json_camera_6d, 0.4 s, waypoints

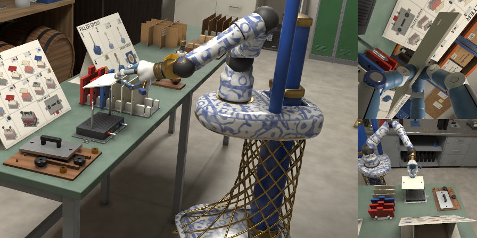R -212 -148 1838, -92 11 39, -23 -93 -29, 0, tips 0 -10 147, 5 4 146, -6 4 146. Base. Camera 1635, 8 -92 -38
{"arm": {"position": [-0.212, -0.148, 1.838], "rotation": [-0.329, 0.350, -0.877, -0.228, -0.931, -0.286], "gripper": 0.000, "thumb": [0.000, -0.010, 0.147], "index": [0.005, 0.004, 0.146], "middle": [-0.006, 0.004, 0.146]}, "base": [0.000, 0.000, 0.000]}

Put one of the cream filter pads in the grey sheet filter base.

{"arm": {"position": [-0.228, -0.113, 1.823], "rotation": [-0.321, 0.348, -0.881, -0.074, -0.937, -0.342], "gripper": 0.005, "thumb": [0.000, 0.005, 0.138], "index": [-0.011, -0.007, 0.133], "middle": [0.011, -0.007, 0.133]}, "base": [0.000, 0.000, 0.000]}
